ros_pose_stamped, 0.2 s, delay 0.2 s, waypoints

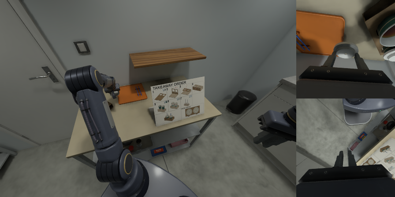R 356 -234 318, 0 0 -100, 0 100 0, 14. L 464 618 101, 37 39 -84, -74 68 -1, 59. Base. Camera 43 41 664, 62 35 -70, 49 -87 0
right_pose: {position: {x: 0.3561, y: -0.2337, z: 0.3178}, orientation: {x: -0.001, y: -1.000, z: 0.000, w: 0.001}}
right_gripper: {position: 0.0144}
left_pose: {position: {x: 0.4638, y: 0.6180, z: 0.1005}, orientation: {x: -0.387, y: 0.879, z: 0.110, w: 0.258}}
left_gripper: {position: 0.0591}
base: {forward: 0.0000, left: 0.0000, turn_left: 0.000}

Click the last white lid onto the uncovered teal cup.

right_pose: {position: {x: 0.3561, y: -0.2334, z: 0.3178}, orientation: {x: 0.000, y: -1.000, z: -0.003, w: 0.000}}
left_pose: {position: {x: 0.3738, y: 0.6293, z: 0.1302}, orientation: {x: -0.481, y: 0.831, z: 0.141, w: 0.240}}
left_gripper: {position: 0.0562}
